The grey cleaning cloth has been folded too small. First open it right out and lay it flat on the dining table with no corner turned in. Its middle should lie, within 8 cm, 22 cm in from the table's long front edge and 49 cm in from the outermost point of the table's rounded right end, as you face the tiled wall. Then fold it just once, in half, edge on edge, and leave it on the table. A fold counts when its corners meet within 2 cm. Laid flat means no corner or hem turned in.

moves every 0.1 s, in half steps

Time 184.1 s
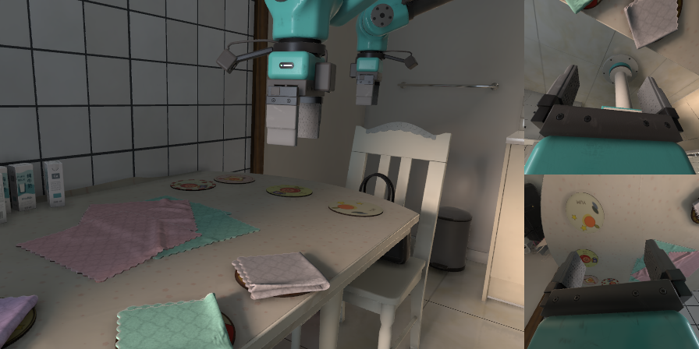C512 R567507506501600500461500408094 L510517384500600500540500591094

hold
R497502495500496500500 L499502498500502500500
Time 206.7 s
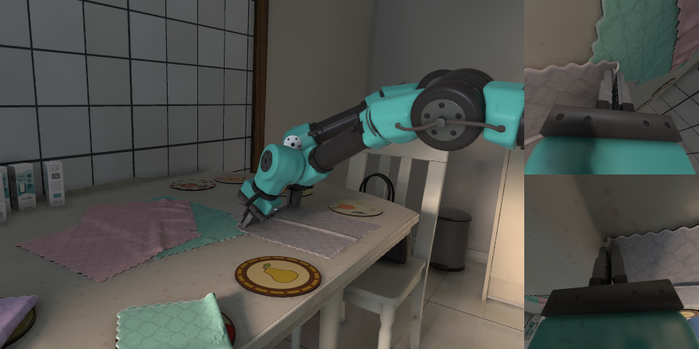C512 R525584531495600502580505440009 L491582486460584537432446549009

L491494508
R500498500500500500511 L495494506
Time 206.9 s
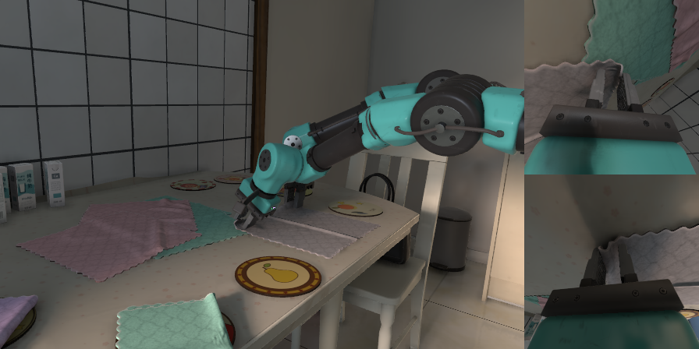C512 R525584531495600502580505440025 L490581487460584537432446549024

R498492501 L495488503
R498482501 L497480502
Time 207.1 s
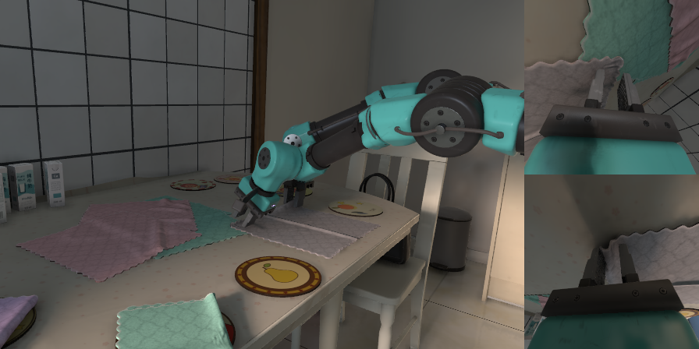C512 R525583531495600502580505440025 L489580487460584537432446549024

R500466500 L498466501
R506452498502500499506 L502452496499500498506
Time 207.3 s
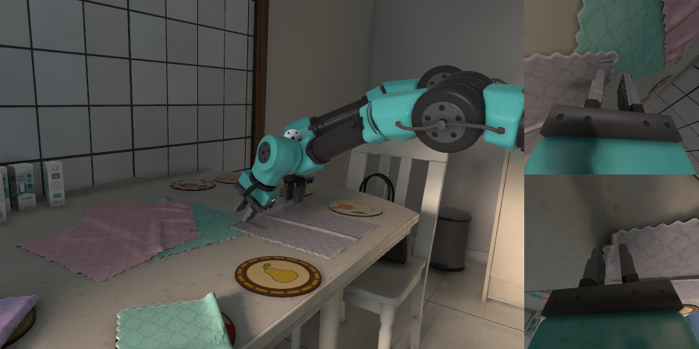C512 R525578531495600502580505440029 L489575487460584537432446549026

R521442485 L519444482494500495500
R538438471499500498504 L541442467489500491505
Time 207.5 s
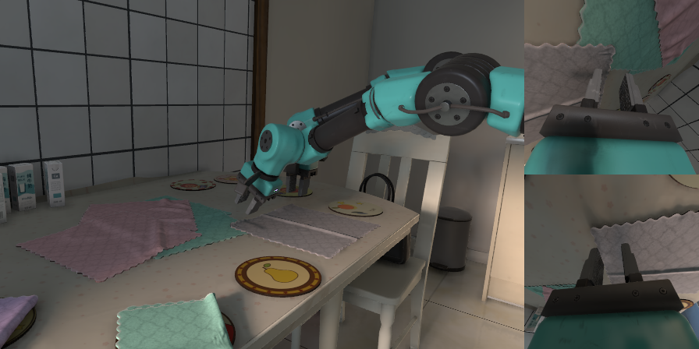C512 R527574530496600503580505440031 L491571486462585535431448550030

R557440459 L557444456487500487500
R568450454499500498500 L569454448487500485500
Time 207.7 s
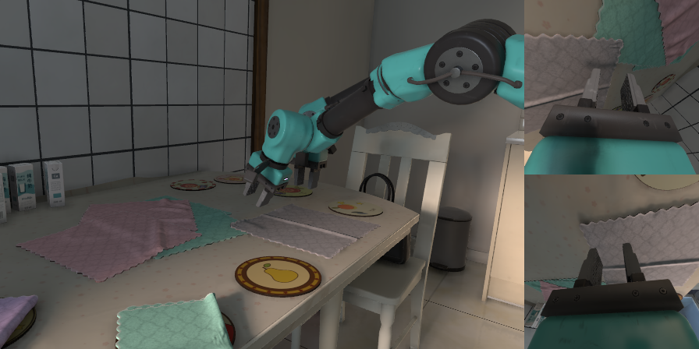C512 R535566524496600502580505440035 L499563480467589530428455553035

R574464449499500498500 L576468441485500481500
R576480445498500497500 L578486437482500481500
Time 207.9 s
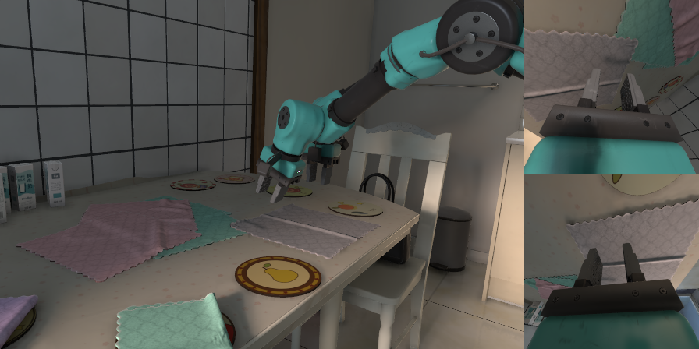C512 R541563520496600502580504440035 L505561475471592526426461555035

R580490443 L581498437481500479500
R580496443498500497500 L581502437481500479500
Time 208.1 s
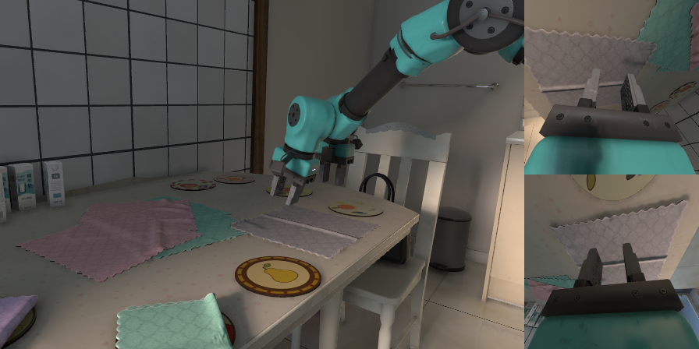C512 R552562512497600502580503440035 L516560466479596518423472558035

R583500444 L581504435481500479500
R581500445498500497500 L581506435481500479500
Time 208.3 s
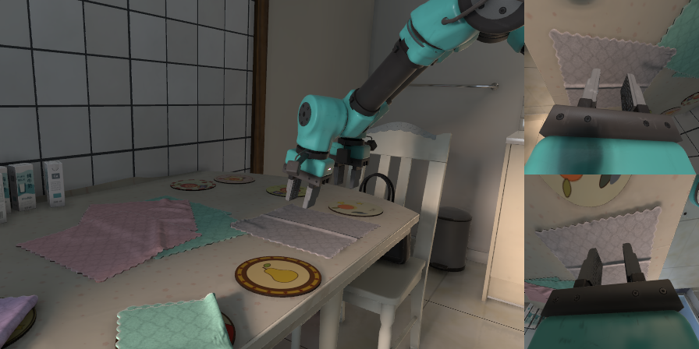C512 R561562506498600501580502440035 L524561459486598512421482559035

R576498445 L579506439481500479500
R570498450498500497500 L573504443484500480500
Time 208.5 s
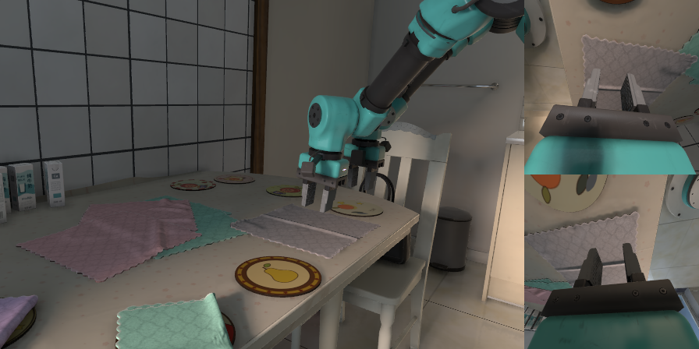C512 R569561500499600501580501440035 L532561453493600505421491560035

R556500462 L556502457487500485500
R536500475 L537504472490500490500
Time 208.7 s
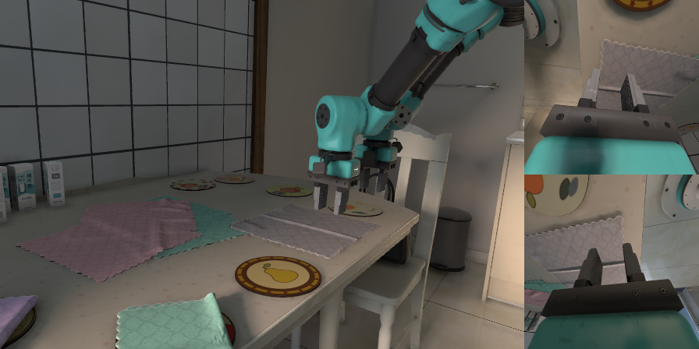C512 R574561497500600500580501440035 L538561449498600501420498560035

R517500489 L518504488
hold
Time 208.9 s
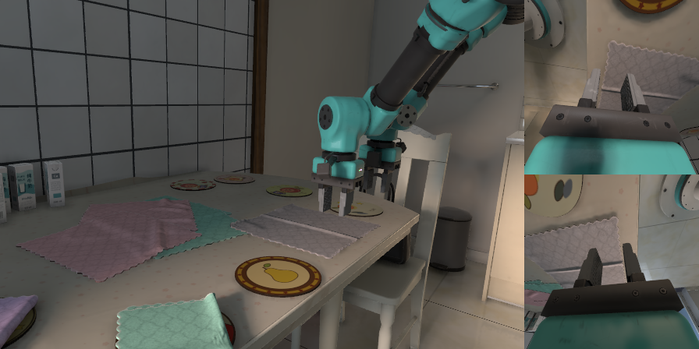C512 R576561496500600500580500440035 L539561447500600500420500560035

hold
hold
R500512500 L499512498
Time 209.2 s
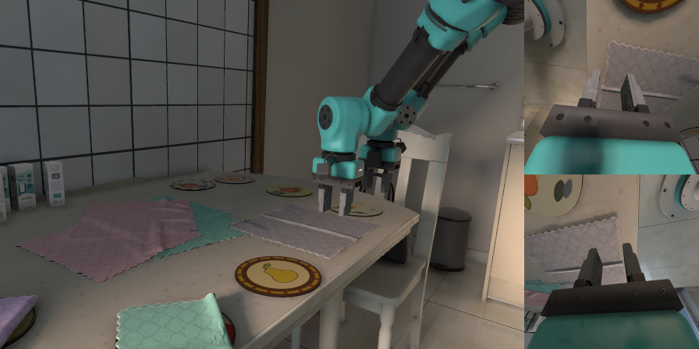C512 R576561496500600500580500440035 L539561448500600500420500560035

R502528499 L499526498
R503548498 L499546498500502500500
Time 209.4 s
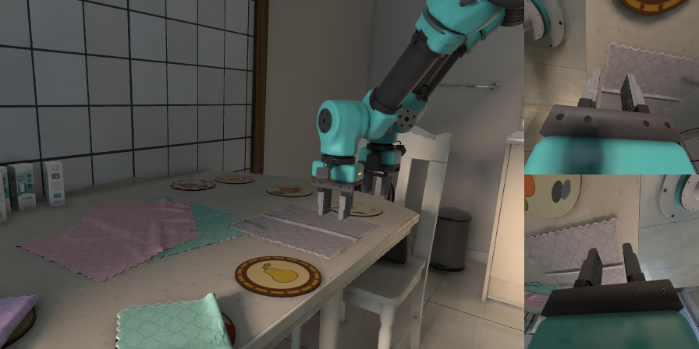C512 R576564495500600500580500440035 L539564447500600500420500560035

R504564495500502500500 L501560497
R505574494 L499568496500502500500
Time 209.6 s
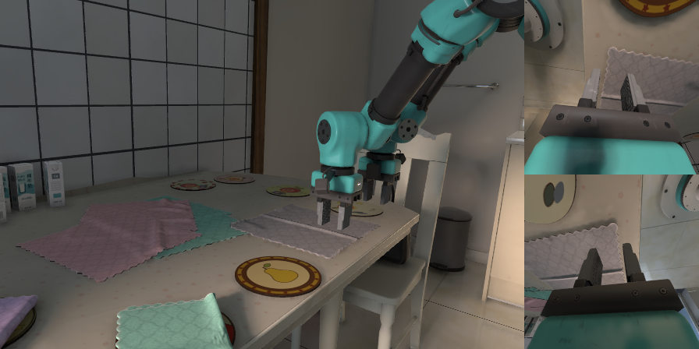C512 R576571495500600500579500439035 L539571447500600500421500561035

R507570495500502500500 L499566496500504500500
R503556498500502500500 L501556497
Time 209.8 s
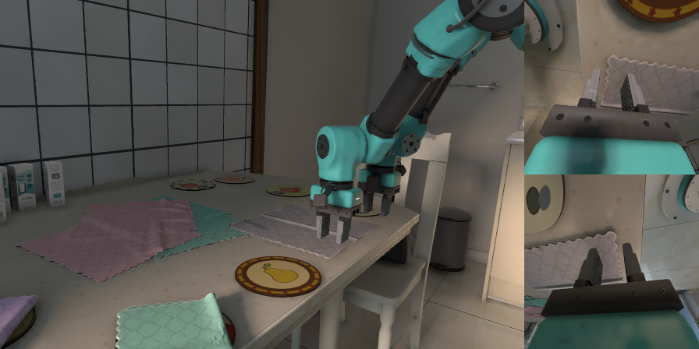C512 R577579495500600500579500439035 L539578447500600500422500562035

R502542499500502500500 L502540499
R502526499 L502524499
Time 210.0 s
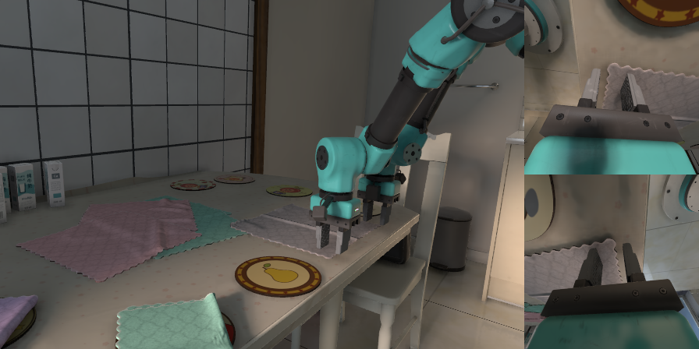C512 R577583494500600500578500438035 L539583447500600500422500562035

R502514499 L500514500
hold
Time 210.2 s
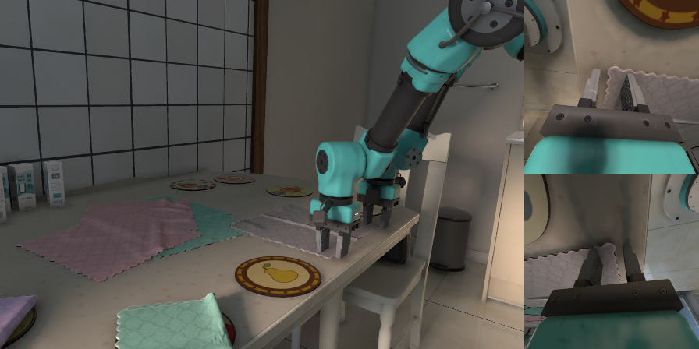C512 R577585494500600500578500438035 L539584447500600500422500562035

R500502500
hold
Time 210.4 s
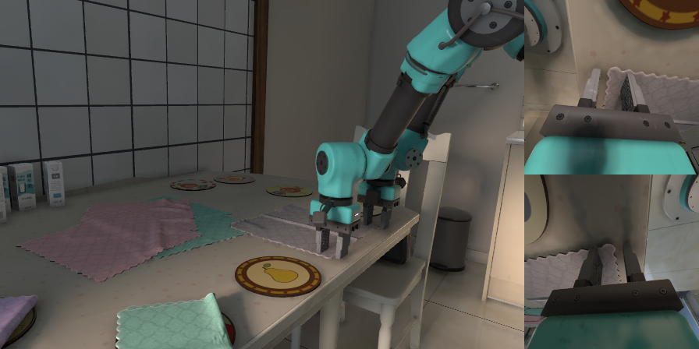C512 R577585494500600500578500438035 L539584447500600500422500562035

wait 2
L500502500
R500502500 L500504500
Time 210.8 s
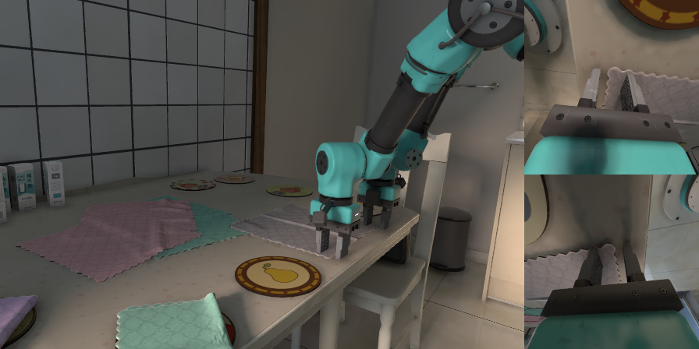C512 R577585494500600500578500438035 L539584447500600500422500562035

R500504500 L500504500
R500504500 L500504500
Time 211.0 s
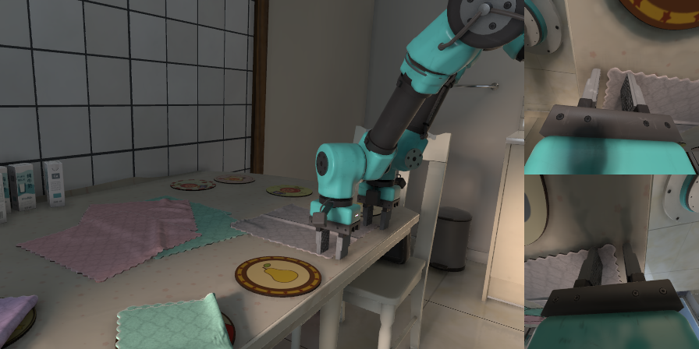C512 R577586494500600500578500438035 L539585447500600500422500562035

R500504500
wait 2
R498504501500500500493 L498504501499500498493
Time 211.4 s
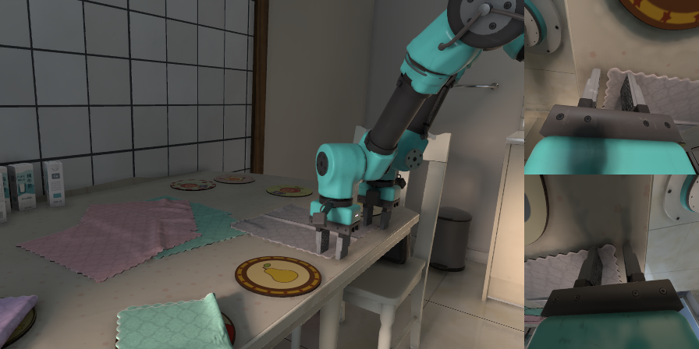C512 R577586494500600500578500438035 L539585447500600500422500562035

R495504503 L495504503
R495504506499500498489 L493504505500500500487
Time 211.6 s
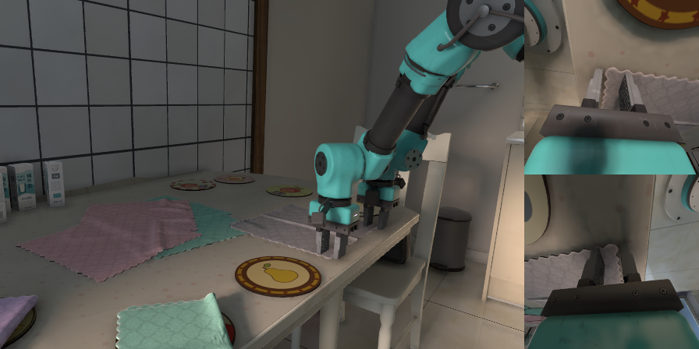C512 R577586495500600500578500438027 L539585447500600500422500562028

R495504506 L493504505
R493504505500500500490 L493504505500500500490
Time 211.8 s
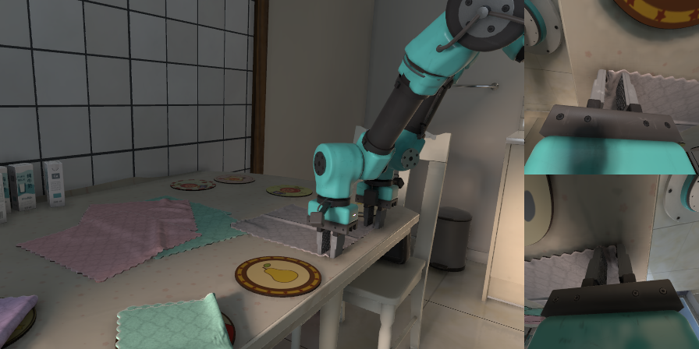C512 R576586495500600500578500438020 L538585447500600500422500562020

R492504506 L492504506499500498490
R495504506501500497494 L493504505499500498494
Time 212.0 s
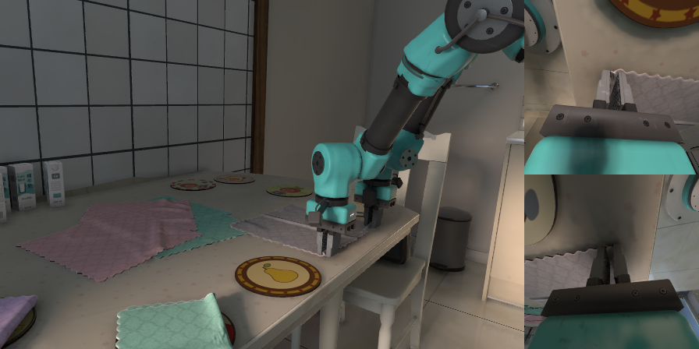C512 R575586496500600500578500438010 L537585448500600500422500563010

R493504507501500497495 L493504507500500500495
R493504505 L493504505
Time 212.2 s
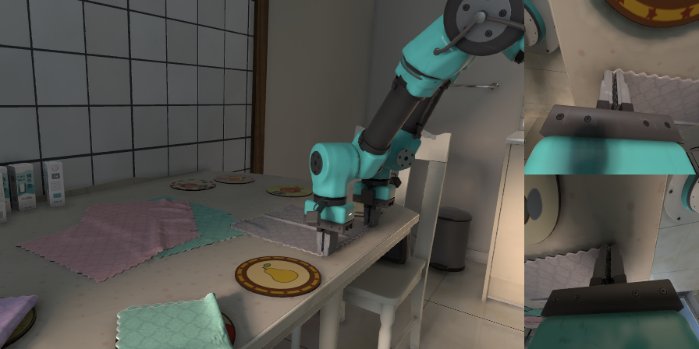C512 R575586496501600500578500438004 L536585449500600500422500563004

L497504502
R498502501
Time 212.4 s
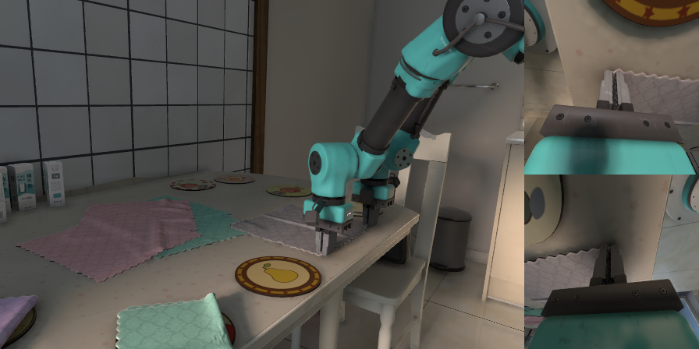C512 R574586497501600500578500438004 L536585449500600500422500563004

R500502500500500500490 L500504500500500500490
hold
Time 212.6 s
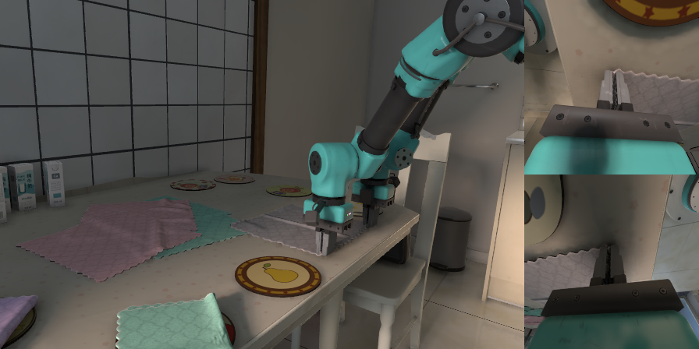C512 R574586497501600500578500438003 L536585449500600500422500563003

hold
R498496501 L498496501
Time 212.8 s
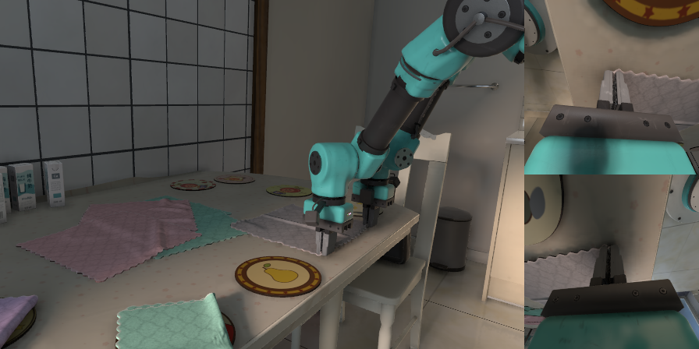C512 R574585497501600500578500438003 L536585449500600500422500563003

R496486505498500501500 L495488503
R488468511 L486468512501498502500
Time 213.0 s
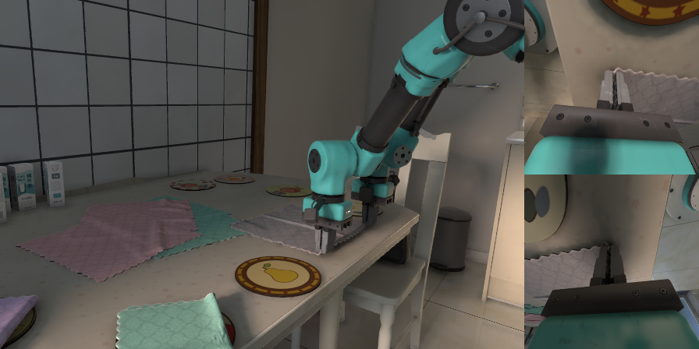C512 R574584497500600500578500438003 L536584449500600500422500563003

R478450517 L476448519504498502500
R465432526 L466432525507500507500
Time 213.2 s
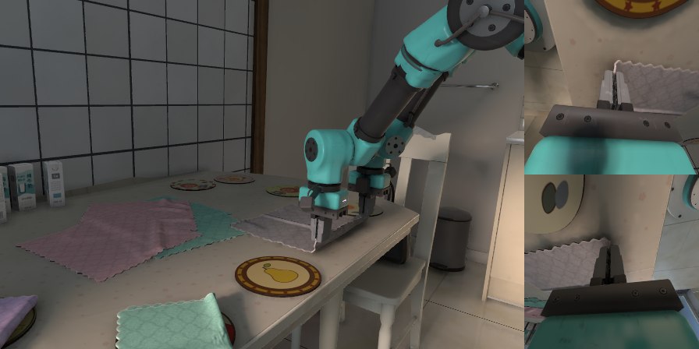C512 R570577500500600500578500438003 L532576452498600502421497562003

R456426535500500500500 L456428535510500510500
R446430542 L444432543513500515500
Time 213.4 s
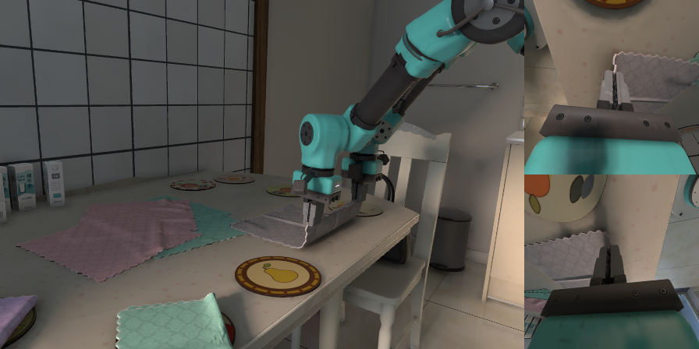C512 R565569504500600500578500438003 L527568456494600506422492562003

R436442548 L435442550516500520500
R430462553 L431462555521500524500
